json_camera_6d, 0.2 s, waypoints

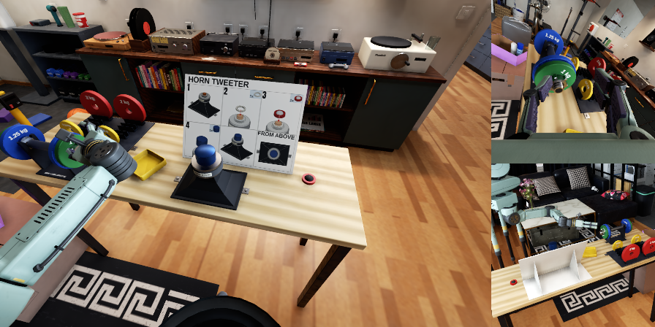R -482 -69 612, -77 -27 58, 46 -87 20, 72. Base. Camera 1350, 0 -72 -70
{"arm": {"position": [-0.482, -0.069, 0.612], "rotation": [-0.447, -0.419, -0.790, 0.457, -0.867, 0.201], "gripper": 0.072}, "base": [0.000, 0.000, 0.000]}

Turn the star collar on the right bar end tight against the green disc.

{"done": true}
